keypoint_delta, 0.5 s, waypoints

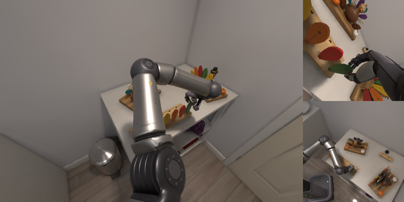R 225 486 473, 22 97 14, -54 0 84, 19, tips 13 24 104, 20 55 105, 5 55 105, -9 34 56. Base. Head -78 45. Camera 1454, 0 71 71, 100 0 0

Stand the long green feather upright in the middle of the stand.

R500506500497500504503500495t500504500i500496500m500496500r500500500
